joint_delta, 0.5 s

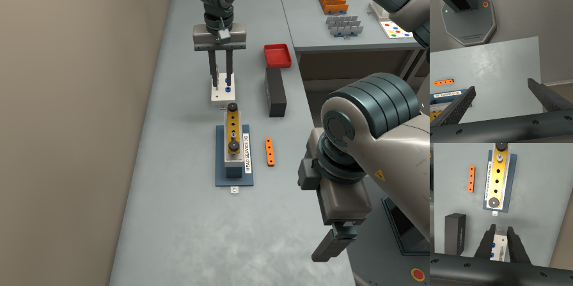R joints 119 27 -114 84 -63 84 -39, 664 -164 185, 0 -1 -100, 100 0 0, 28. L joints 125 51 -100 113 117 -97 62, 504 273 247, 0 0 -100, 0 100 0, 128. Torso joints 552. Base. Camera 647 477 729, 5 -61 -79, -100 -1 -5

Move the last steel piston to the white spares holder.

R490370528480526476607500 L499501500501499501500500 B500500500
